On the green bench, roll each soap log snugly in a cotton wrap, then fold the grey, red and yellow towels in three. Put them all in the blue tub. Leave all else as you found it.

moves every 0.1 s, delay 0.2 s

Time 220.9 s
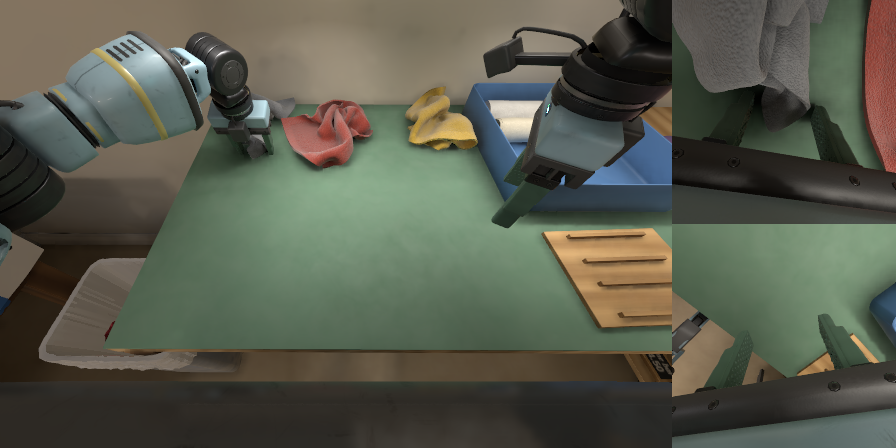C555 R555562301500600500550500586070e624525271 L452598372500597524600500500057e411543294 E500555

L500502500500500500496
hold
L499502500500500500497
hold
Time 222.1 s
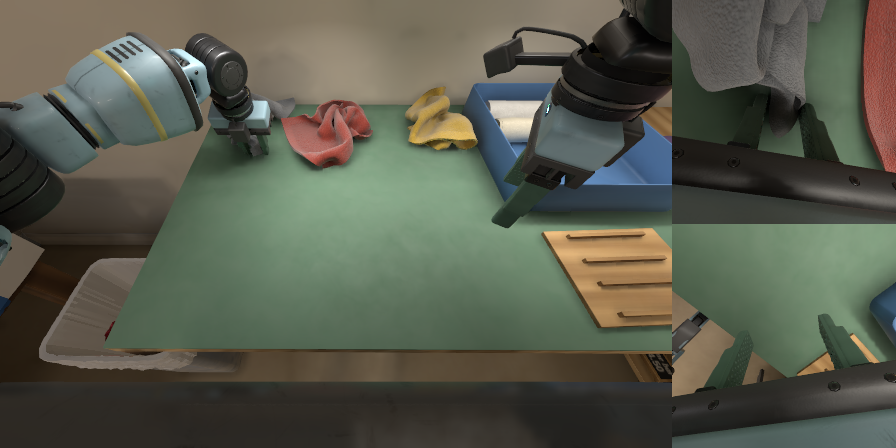C555 R555562301500600500550500586070e624525271 L452598372501597524600499500035e411544294 E500555

hold
hold
L499503500500500500496
hold
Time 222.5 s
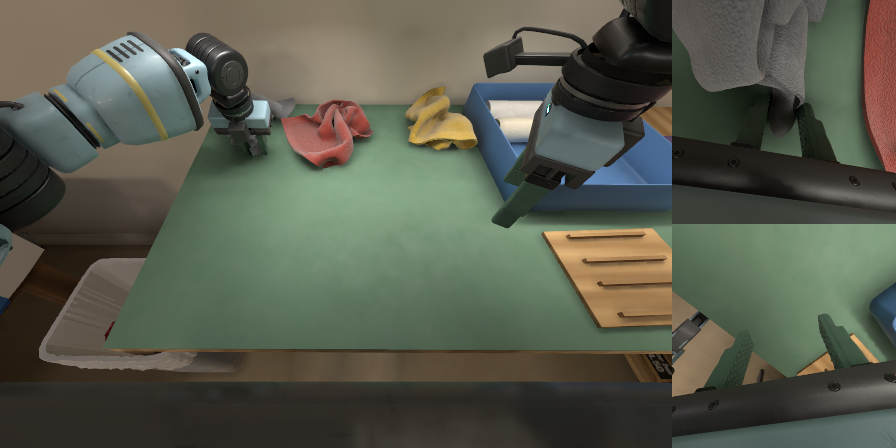C555 R555562301500600500550500586070e624525271 L452598372500597524600500500032e411544294 E500555

L499502500500500501497
hold
L499503501500500500496
hold
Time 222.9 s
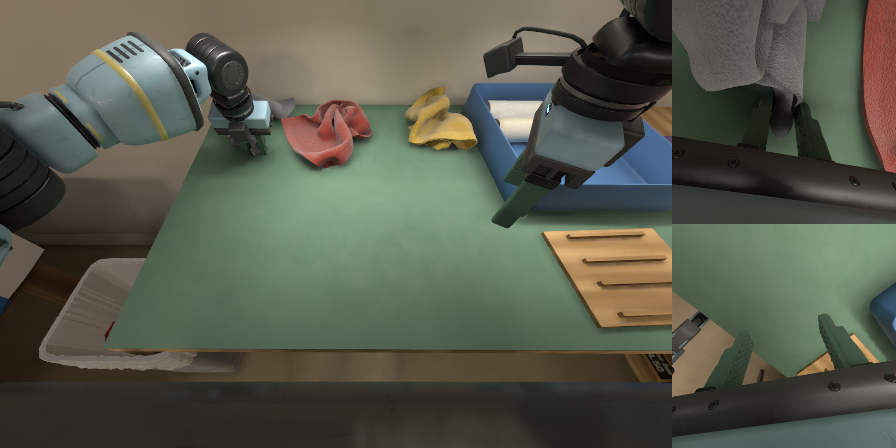C555 R555562301500600500550500586070e624525271 L453598372500597525600500500025e411544294 E500555

L498502501500500500497
hold
L498502500500500501496
hold
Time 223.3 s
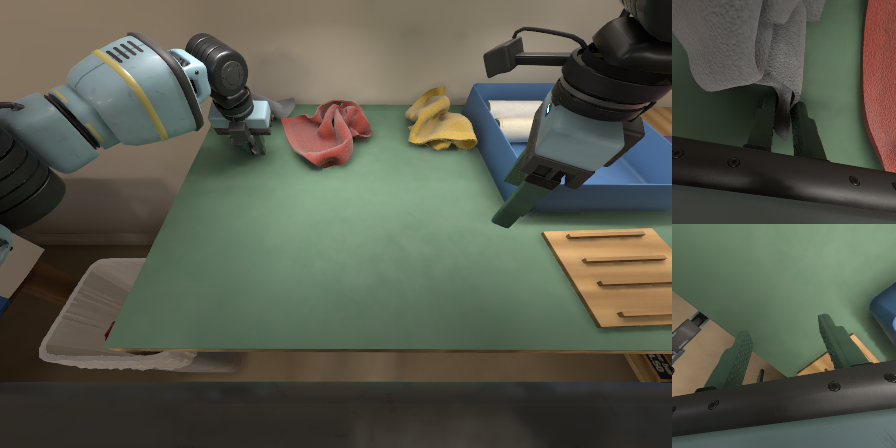C555 R555562301500600500550500586070e624525271 L453598372501597524600499500018e411544294 E500555

L499502500500500500496
hold
L498502501499499501497
hold
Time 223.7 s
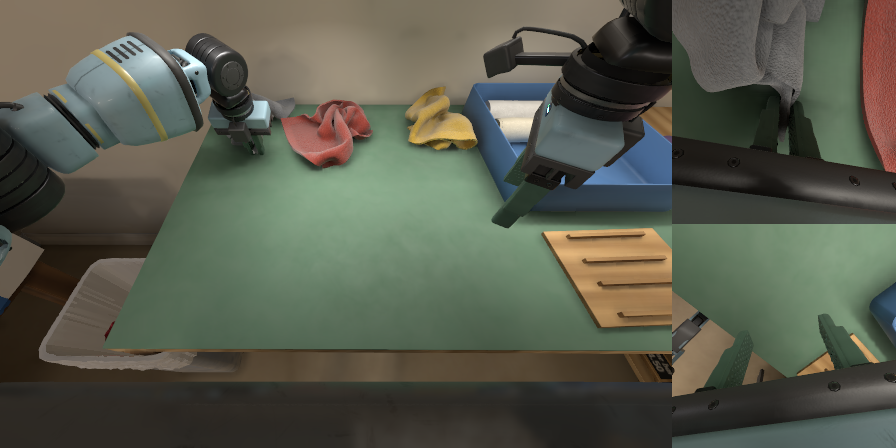C555 R555562301500600500550500586070e624525271 L453598372501597525600499500011e411544294 E500555

L499502501500500500497
hold
hold
hold
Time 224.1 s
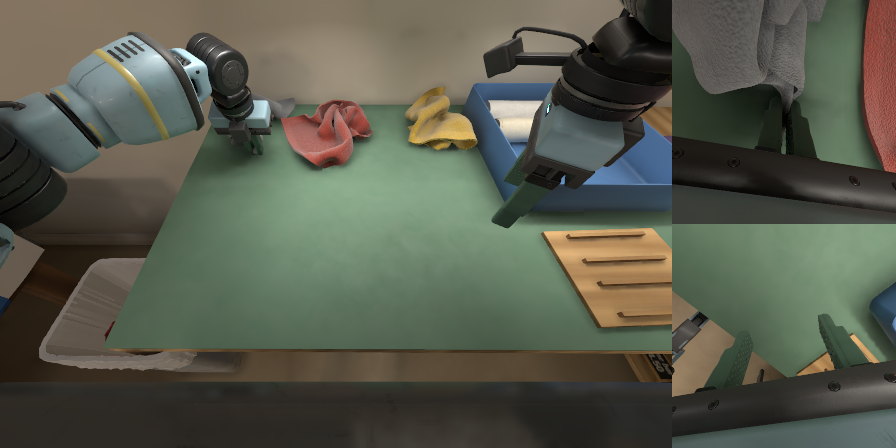C555 R555562301500600500550500586070e624525271 L453598372501597524600499500006e411544294 E500555

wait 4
L497496497500501501500
L496489493
L496482491501502501500
L496479488501503501500
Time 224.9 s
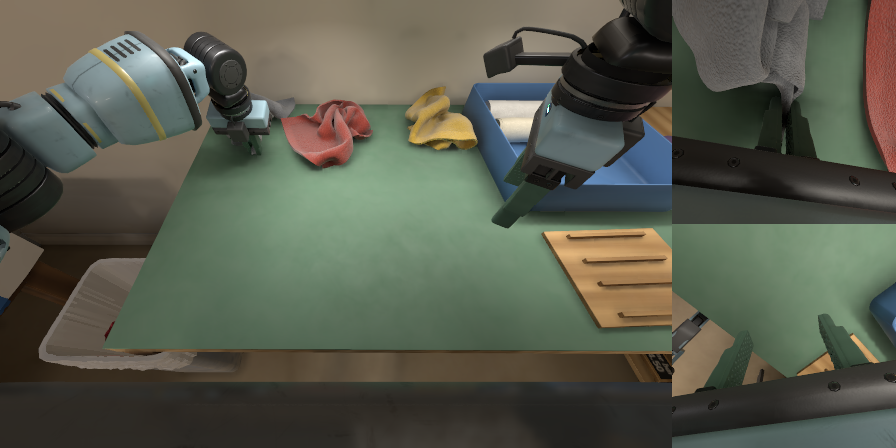C555 R555562301500600500550500586070e624525270 L452596370500597524600500499006e409543293 E500555

L496477484500505501500
L496476481499506502500
L496474476498508502500
L496474472497510502500e482486491
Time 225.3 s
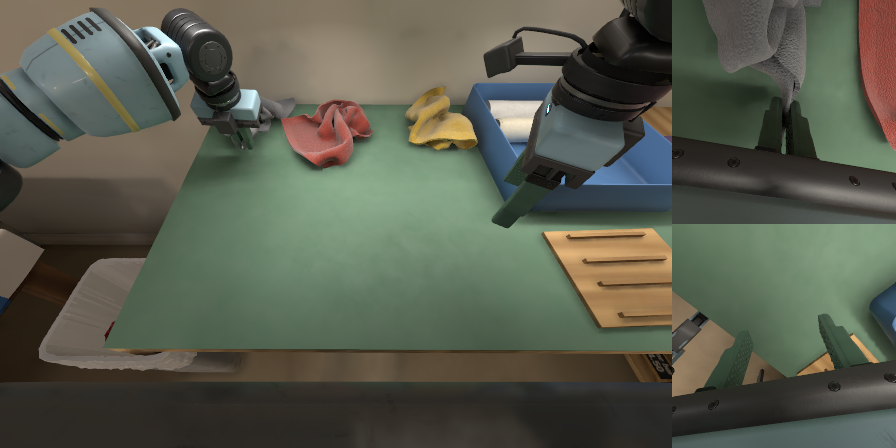C555 R555562301500600500550500586070e624525271 L450586364499597524600502492006e402539290 E500555

L496473468496511502500e481485489
L497472466496512503500e482485488
L498469467497513502500e484486489
L500469469496514501500e487487490
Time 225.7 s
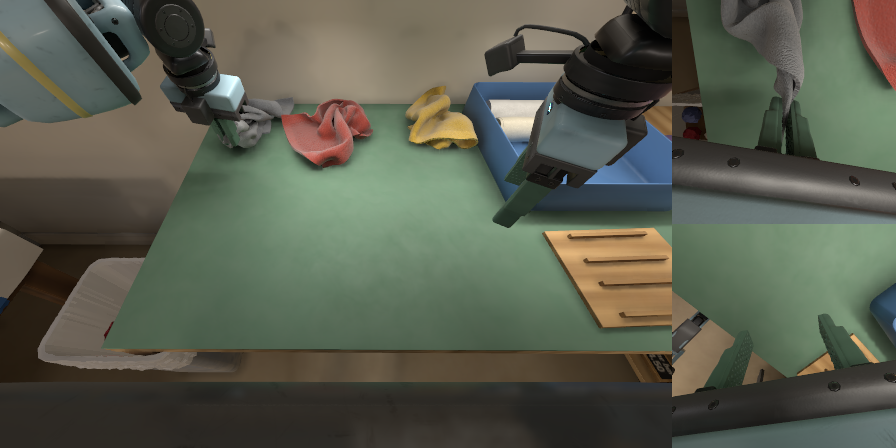C555 R555562301500600500550500586070e624524271 L448574350500598520597505476006e394532286 E500555

L503470472496514499500e490487492
L506469476496514497500
L509471478496515496500
L512471479496515496500
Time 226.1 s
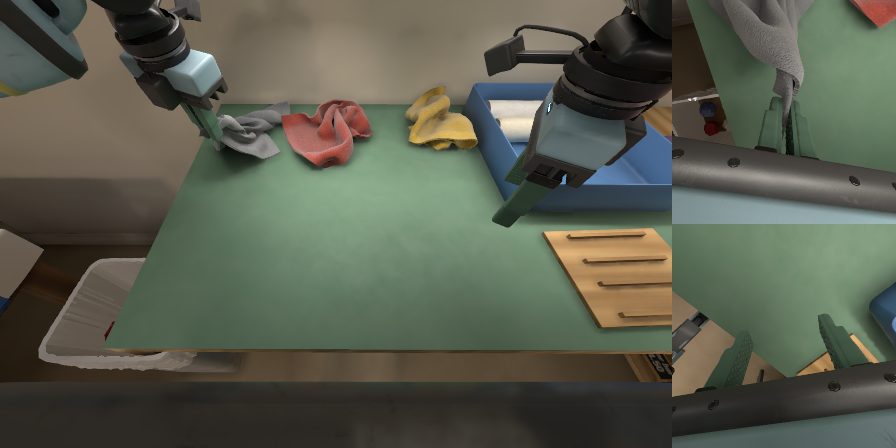C555 R555562301500600500550500586070e624525271 L449561338504599515590503457006e389527282 E500555

L514470480496515496500
L515470481496514496500
L516470483497514495500
L517469485497515495500
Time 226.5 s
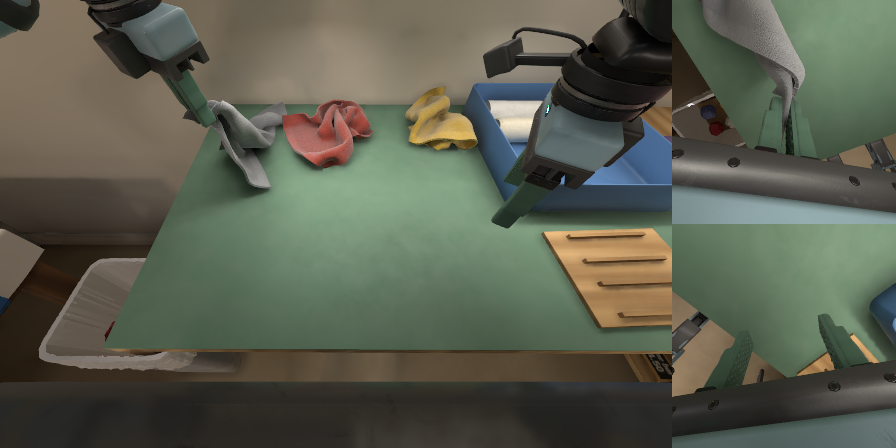C555 R555562301500600500550500586070e624525271 L455548329513599508578495438006e390523282 E500555

L518469487497514495500e512485504
L519468489499514494500e510481501
L519467491502513493500e508478498
L521466492503512491500e507483498
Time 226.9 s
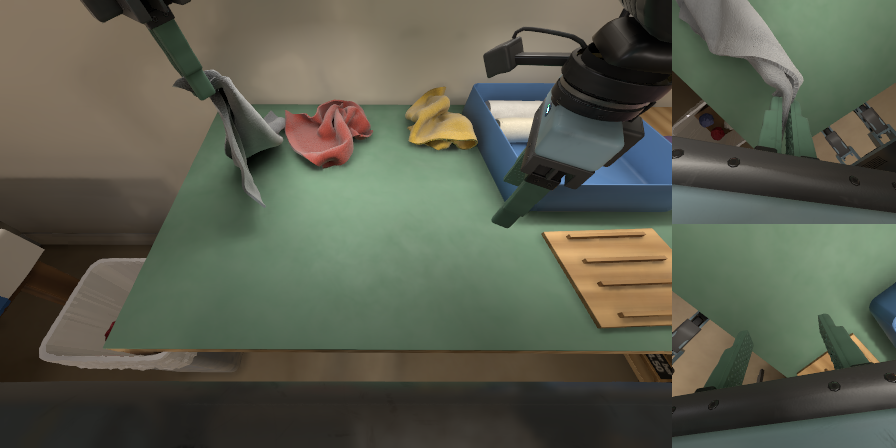C555 R555563301500600500550500586070e624525271 L462535323522598502562487423006e394517283 E500555

L523465492504511490500
L525466493504511490500
L525467494504511491500
L524468495504510492500
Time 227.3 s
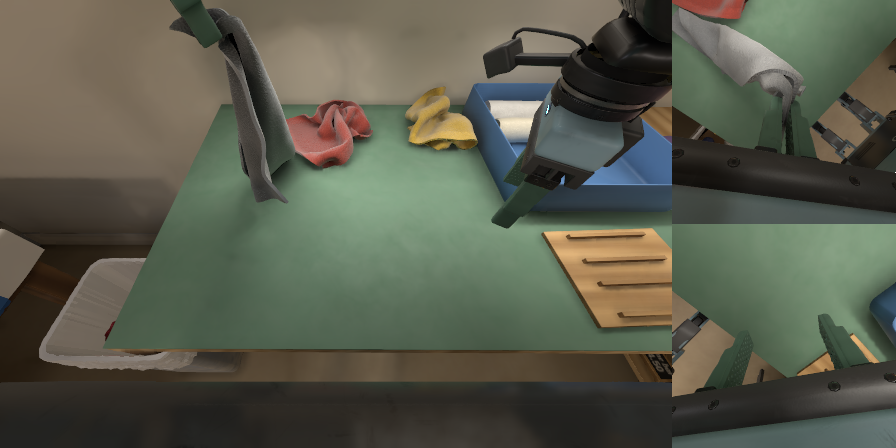C555 R555562301500600500550500586070e624525271 L472520319535594502546485413006e399510283 E500555

L523471495504509492500
L522474497503508492500
L519477498503507494500e513490501
L517479498503506495500e512490500
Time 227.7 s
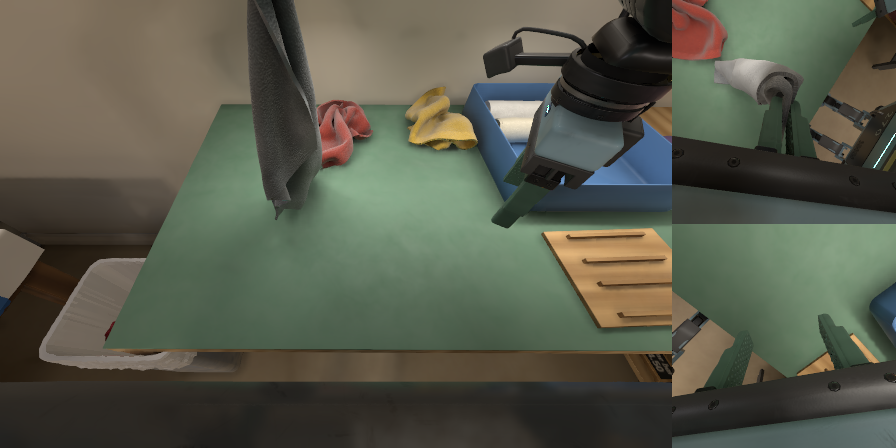C555 R555562301500600500550500586070e624525271 L482507317546589502532485406006e406507285 E500555

L515482499502505495500e512492501
L512487500501504496500
L507492500501503498500
hold
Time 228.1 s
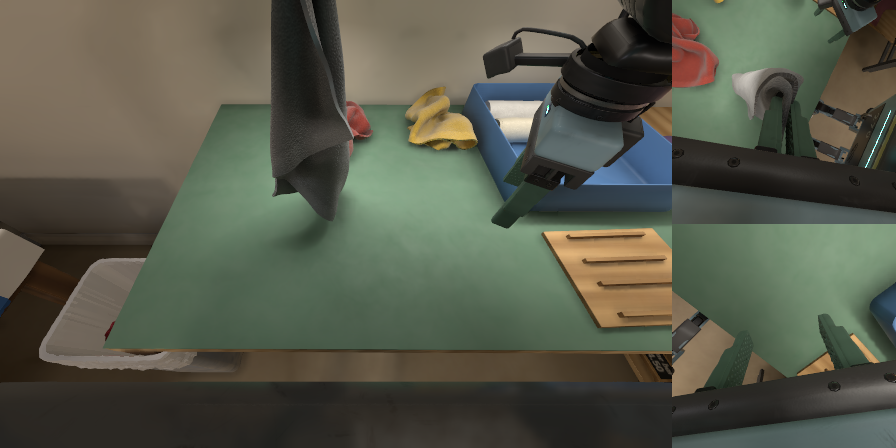C555 R555562301500600500550500586070e624525271 L489499317552586501524486404006e411503285 E500555

hold
hold
hold
hold
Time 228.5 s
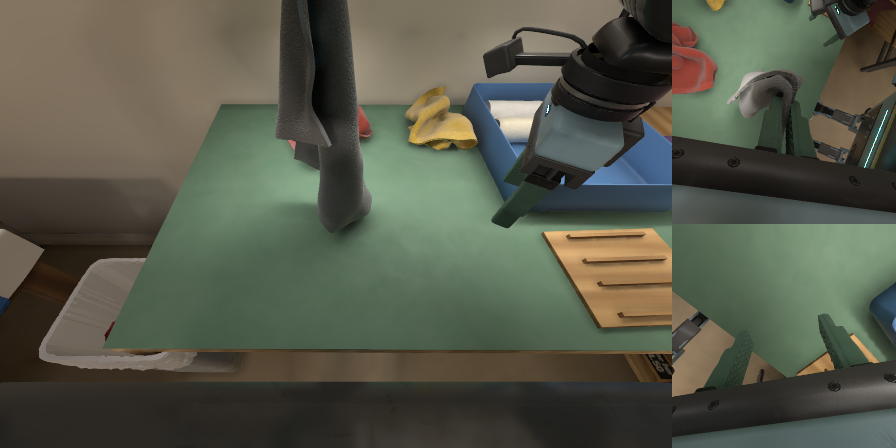C555 R555562301500600500550500586070e624525271 L490498316552585500523487403006e412502285 E500555

hold
hold
hold
hold
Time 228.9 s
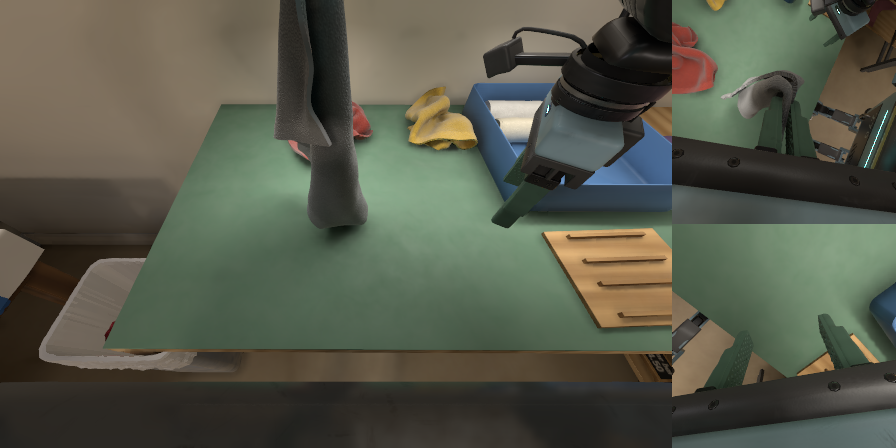C555 R555562301500600500550500586070e624525271 L490498316552585500523487404006e412502285 E500555

hold
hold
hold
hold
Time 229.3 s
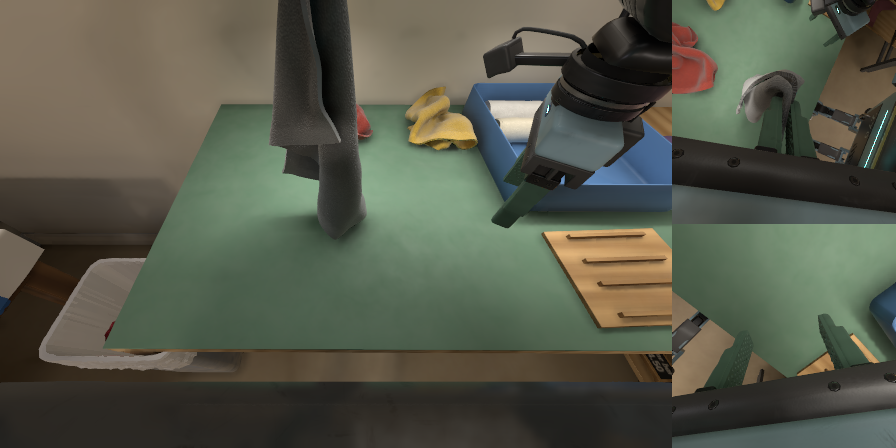C555 R555562301500600500550500586070e624525271 L490498316552585500523487404006e412502285 E500555

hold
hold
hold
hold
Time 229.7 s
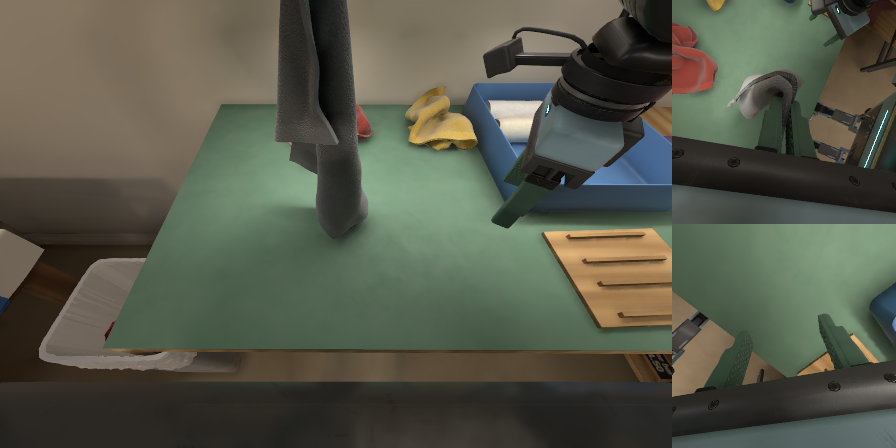C555 R555562301500600500550500586070e624525271 L489498316552585500523487404006e412502285 E500555

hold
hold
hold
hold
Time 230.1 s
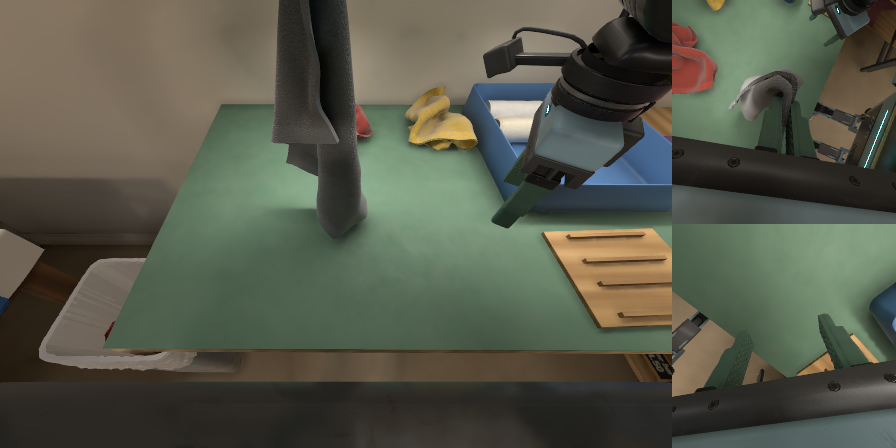C555 R555562301500600500550500586070e624525271 L489498316552585500523487404006e412502285 E500555

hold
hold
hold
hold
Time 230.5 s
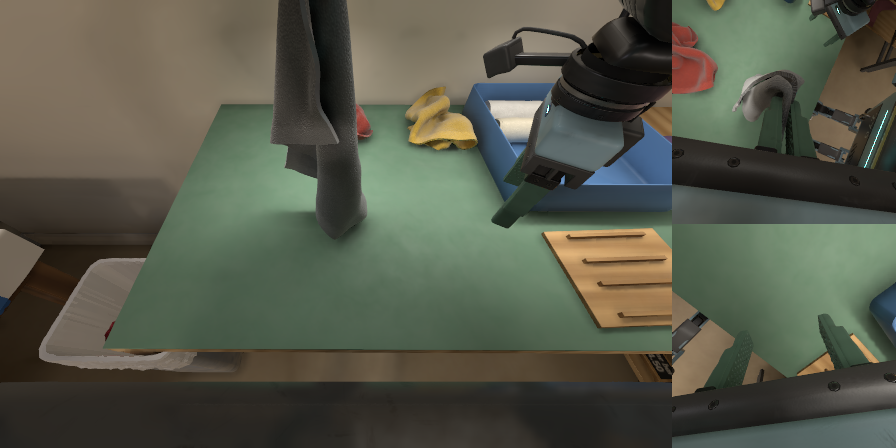C555 R555562301500600500550500586070e624525271 L490498316552585500523487404006e412502285 E500555

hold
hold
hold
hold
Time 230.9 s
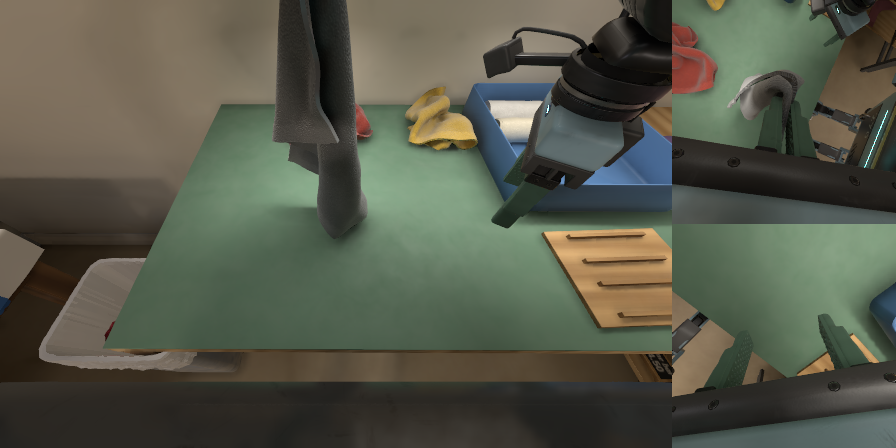C555 R555562301500600500550500586070e624525271 L490498316552585500523487404006e412502285 E500555

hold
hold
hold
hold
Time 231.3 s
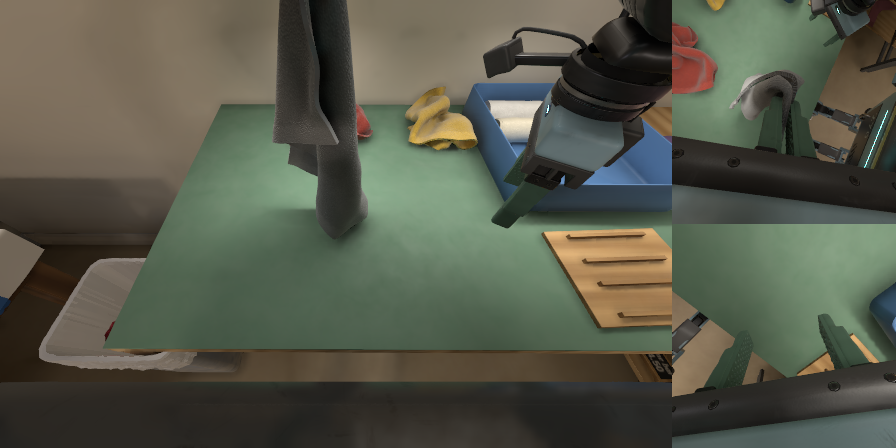C555 R555562301500600500550500586070e624525271 L490498316552585500523487404006e412502285 E500555

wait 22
R499499501500499502497
R498498501501498505495
R498498501501497506500
R497497502502496507496
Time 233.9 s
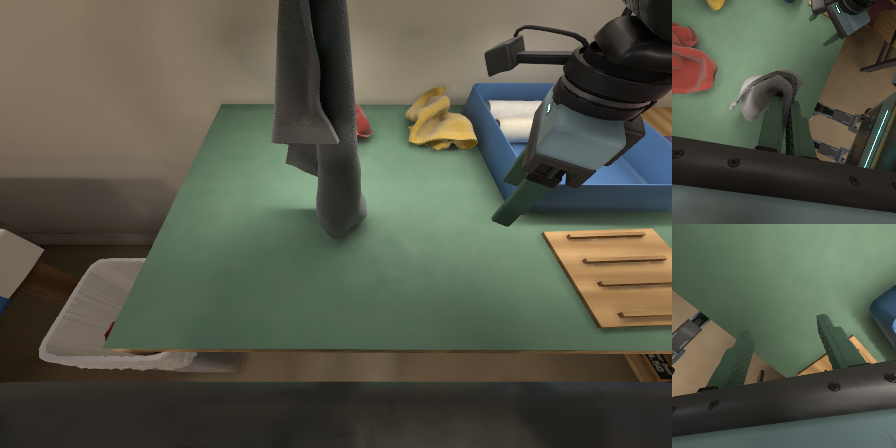C555 R554562301496600501549501587065e625525270 L490498316552585500523487404006e412502285 E500555

R496497503502496509500
R495497502501496510495
R494495502502495511500
R492494503502495512494
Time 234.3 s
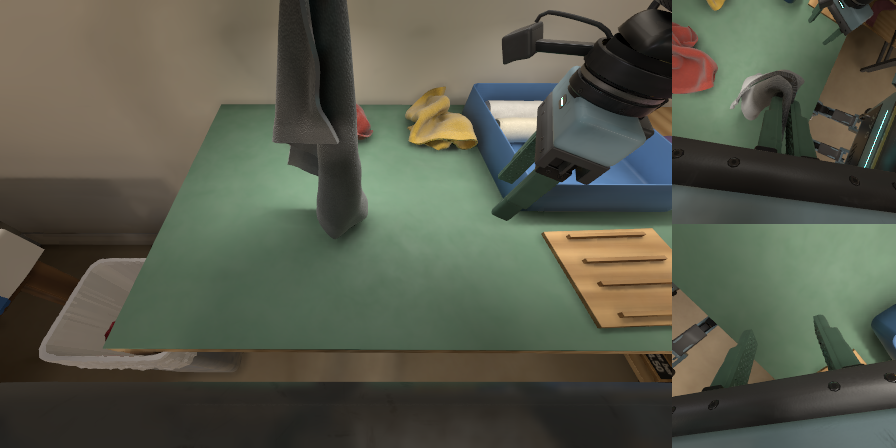C555 R553561302484599502543505590056e628527267 L490498316552585500523487404006e412502285 E500555

R491495503502494512500
R491494503503494513495
R490494503503494514500
R489493503502494514494
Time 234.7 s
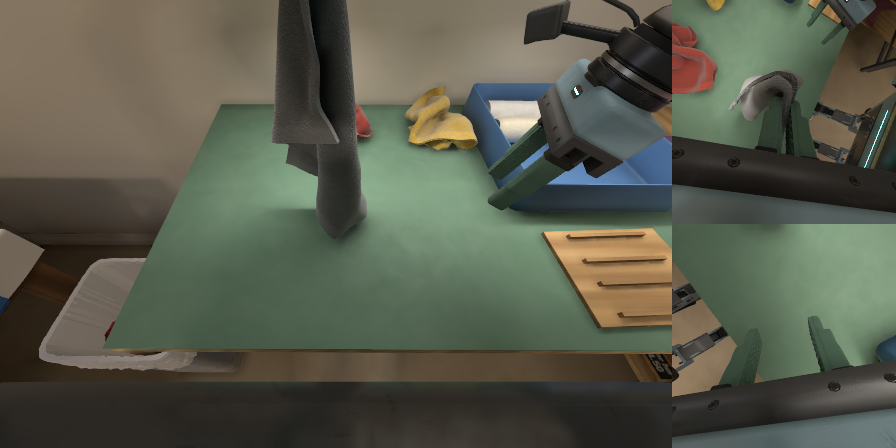C555 R549558303466594503534509594045e631531264 L489498316552585500523487404006e412502285 E500555

R488493503502494513500
R488493502503494513494
R488493502503494514500e504505494
R488493502502494514500
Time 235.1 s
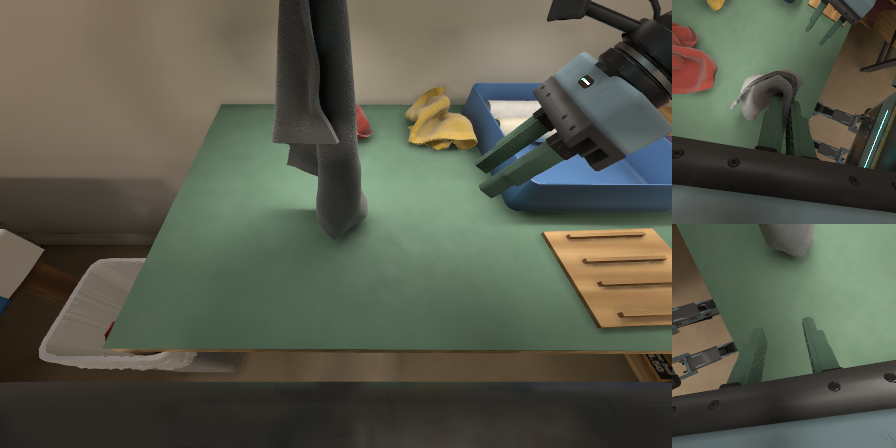C555 R544555305447585503523511597033e633534261 L489498316552585500523487404006e412502285 E500555

R488492503503495514500
R487492503503496514500
R486492502503497514500
R485492503503497514497
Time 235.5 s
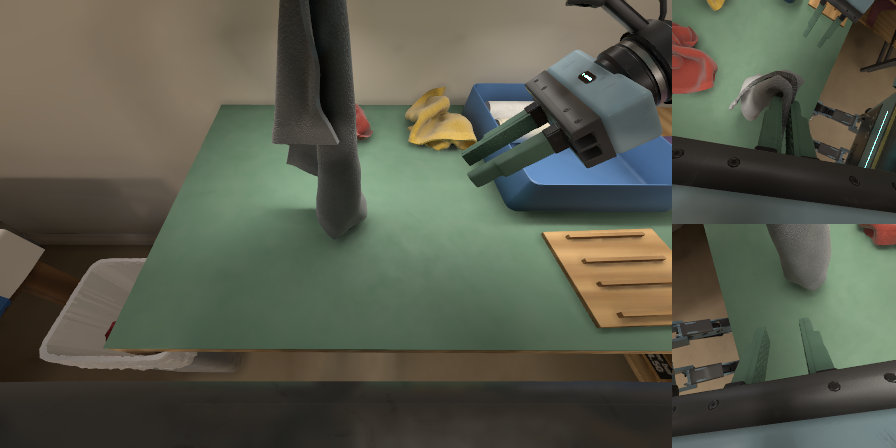C555 R538552306431572501513511599033e634538260 L490499317552585500523487404006e412503285 E500555

R484492503504498514500
R483491503504498515500
R482491502503498515500
R480491503503498514500
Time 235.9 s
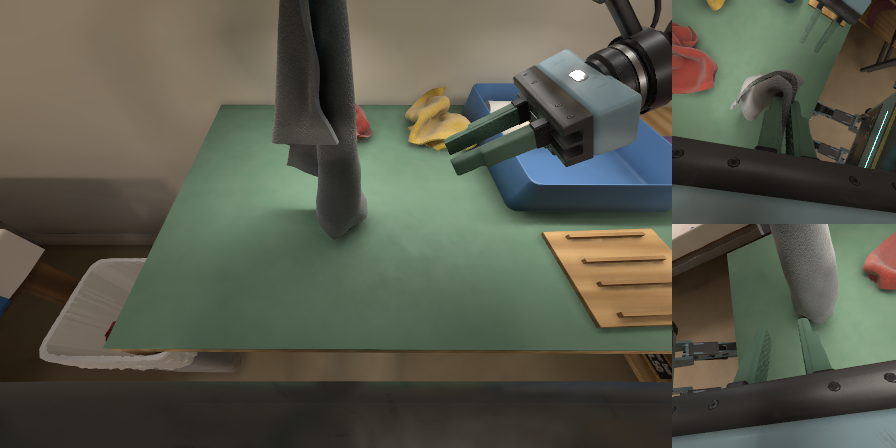C555 R531548307417556501507508599030e634542259 L489499317552585500523487404006e412503285 E500555

R480491503503499514500e496509505
R480491502503499514500e497509504
R482492501503498512500
R483493501503498511500
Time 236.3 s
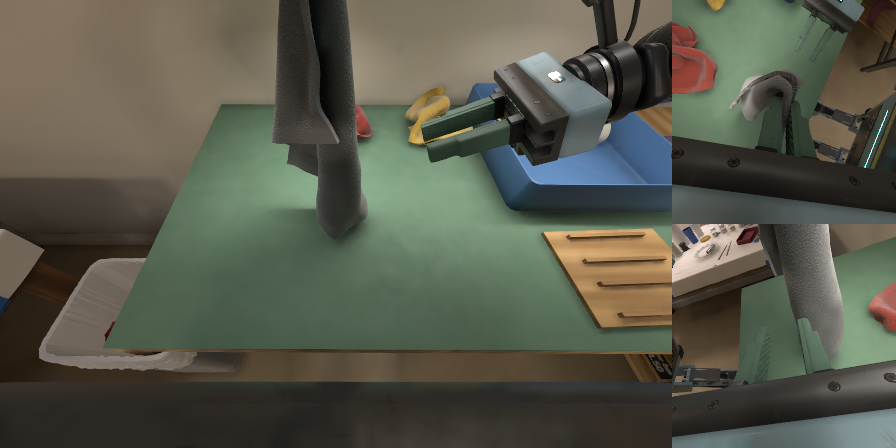C555 R523544308407537501503505600030e632546261 L489498316552585500523487404006e412502285 E500555

R485494502503499510500
R487495501502499508500
R489495501502499507500
R491496501501500506500
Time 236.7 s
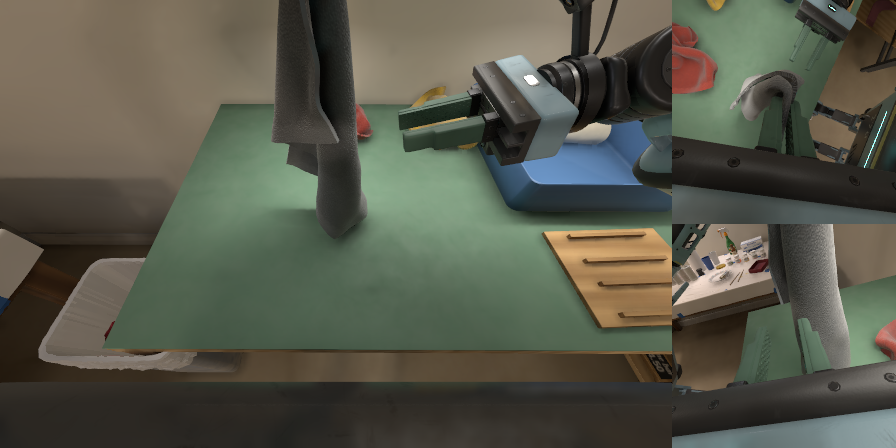C555 R516541308403523500501501600030e629551264 L490498316552585500523487404006e412502285 E500555

hold
R498499500
hold
R500500500
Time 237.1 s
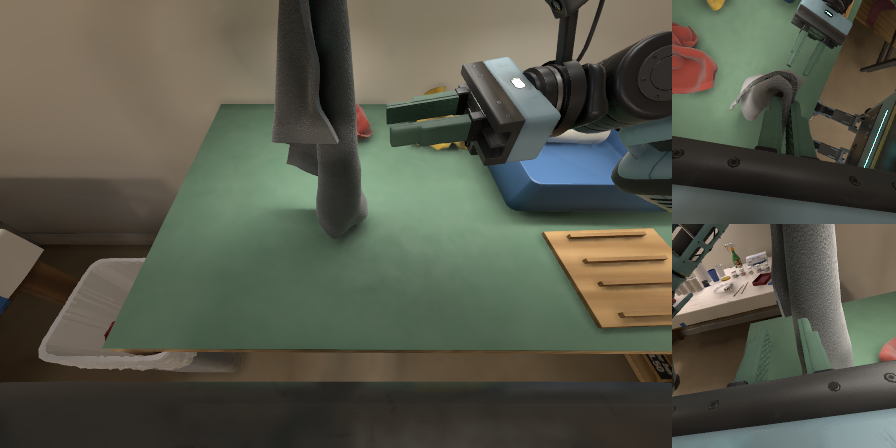C555 R514540309402517500501500600030e628553266 L490498316552585500523487404006e412502285 E500555

hold
R499500498500501501500
R498500496500503501500
R497500494500506500500
R496500494501508500500
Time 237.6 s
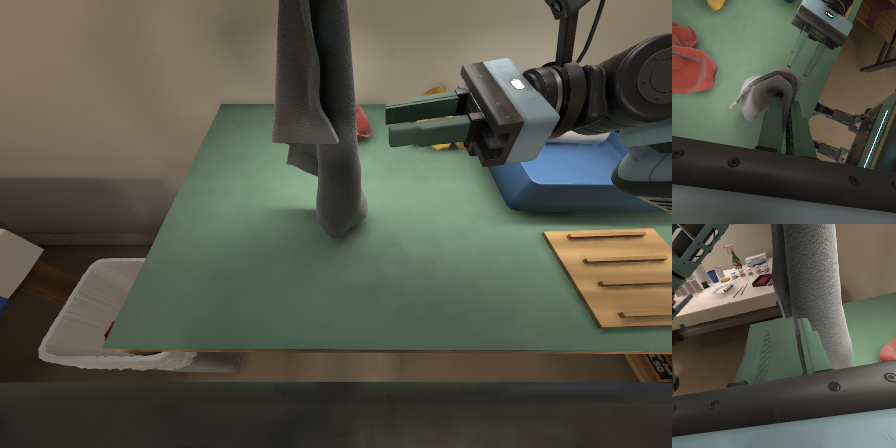C555 R513540308401517502503500600030e629553265 L490498316552585500523487404006e412502285 E500555

R495500493501509501500
R494500493500510501500
R494500495500511501500
R494500498500510501500e504471497
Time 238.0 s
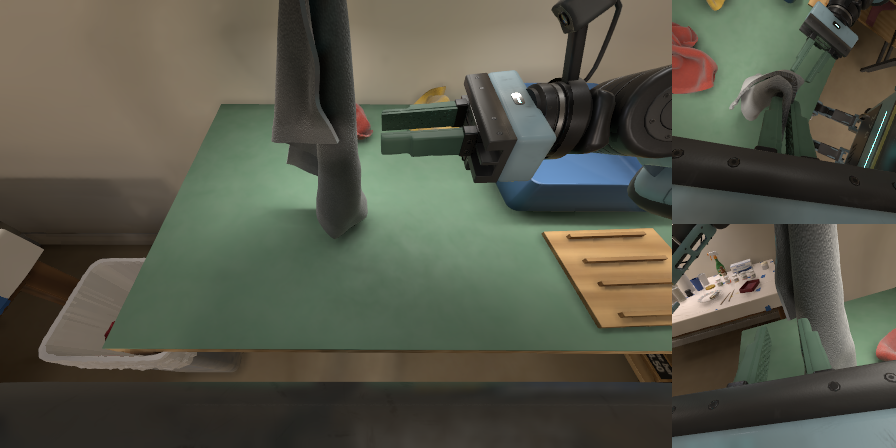C555 R511540305403516516516500599030e632548262 L490498316552585500523487404006e412502285 E500555

R494499499500509501500e503464498
R493500500500507500500
R491500501500505500500e496492507
R489501503500503501500e493503511
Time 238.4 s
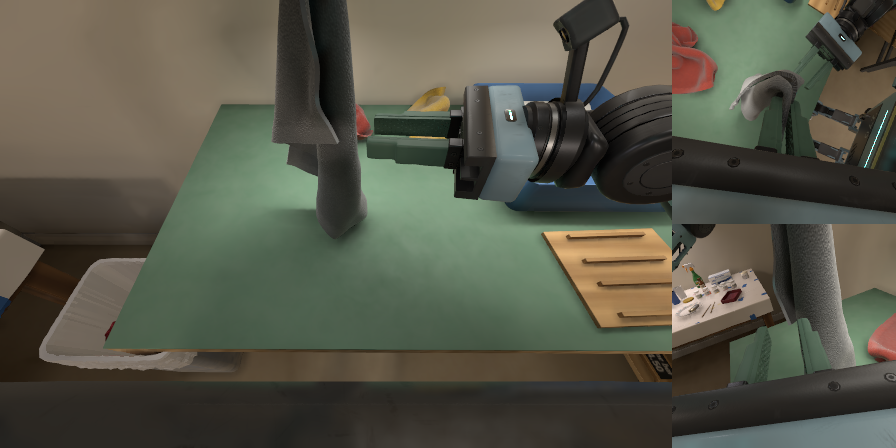C555 R508540304405515528528500596030e633536261 L490499317552585500523487403006e412503285 E500555

R488501505e491507513
R488502505e490507513
R488502505e489509513
R488502505e490509512
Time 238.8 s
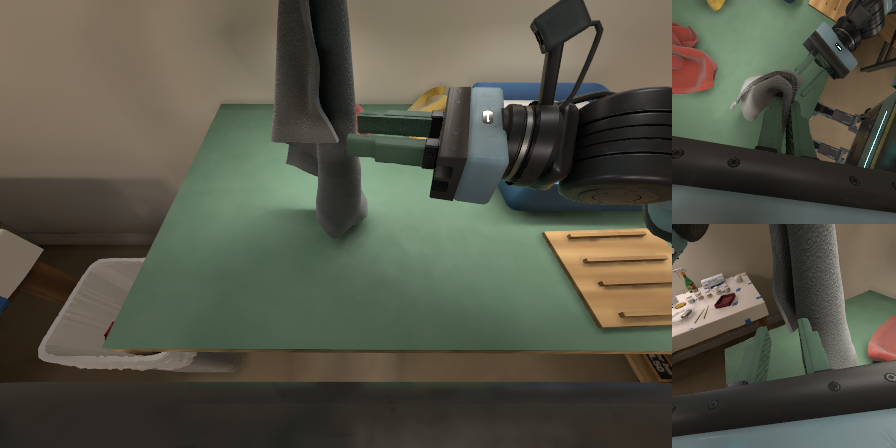C555 R503540305406514530531500595030e629538267 L490498316552585500523487404006e412502285 E500555

R488502504 L500500500
R489502504
R490501503
R491501503
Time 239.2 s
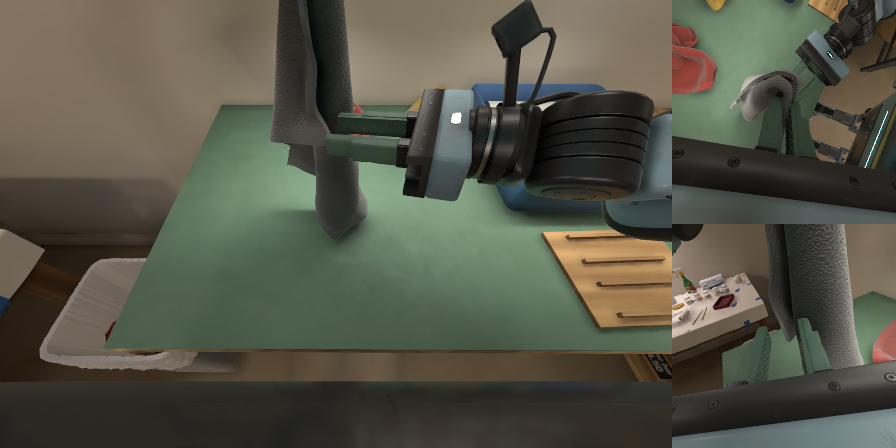C555 R498542307406514531531500595030e624542272 L490499317552585500523487404006e412503285 E500555

R493501503
R496501501
hold
R500500500
